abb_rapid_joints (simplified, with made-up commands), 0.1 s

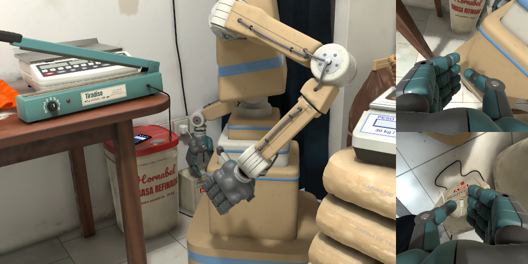R joints -3 16 76 17 -65 -28, 295 -378 225, -1 -1 -100, 92 39 -1, 25, tips 0 -27 180, 43 24 184, 14 24 184, -14 24 184, -43 24 184. L joints -57 37 111 106 -38 -11, 80 308 443, 44 -54 -72, -66 -74 14, 7, tips 0 18 180, 43 -15 183, 14 -15 183, -14 -15 183, -43 -15 183. Torso joints 255. Camera -139 1586 1120, 21 -92 -33, -98 -20 -5
T_ROB_R: MoveAbsJ [-3.2,16.2,76.5,17.2,-65.2,-27.8], v10, fine, tool0;
T_ROB_R: g_MoveTo 25.4;
T_ROB_R: Set_thumb [0.0,-26.9,180.2];
T_ROB_R: Set_index [42.7,24.3,183.7];
T_ROB_R: Set_middle [14.2,24.3,183.7];
T_ROB_R: Set_ring [-14.2,24.3,183.7];
T_ROB_R: Set_little [-42.7,24.3,183.7];
T_ROB_L: MoveAbsJ [-57.2,36.7,111.0,106.3,-37.7,-10.8], v10, fine, tool0;
T_ROB_L: g_MoveTo 7.1;
T_ROB_L: Set_thumb [0.0,18.0,180.0];
T_ROB_L: Set_index [42.7,-14.9,183.2];
T_ROB_L: Set_middle [14.2,-14.9,183.2];
T_ROB_L: Set_ring [-14.2,-14.9,183.2];
T_ROB_L: Set_little [-42.7,-14.9,183.2];
Set_torso [255.2];

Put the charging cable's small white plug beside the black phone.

T_ROB_R: MoveAbsJ [-3.2,16.2,76.4,17.1,-65.2,-27.7], v10, fine, tool0;
T_ROB_R: g_MoveTo 25.0;
T_ROB_R: Set_thumb [0.0,-24.7,180.3];
T_ROB_R: Set_index [42.7,22.0,183.8];
T_ROB_R: Set_middle [14.2,22.0,183.8];
T_ROB_R: Set_ring [-14.2,22.0,183.8];
T_ROB_R: Set_little [-42.7,22.0,183.8];
T_ROB_L: g_MoveTo 7.9;
T_ROB_L: Set_thumb [0.0,18.3,179.8];
T_ROB_L: Set_index [42.7,-14.8,183.6];
T_ROB_L: Set_middle [14.2,-14.8,183.6];
T_ROB_L: Set_ring [-14.2,-14.8,183.6];
T_ROB_L: Set_little [-42.7,-14.8,183.6];
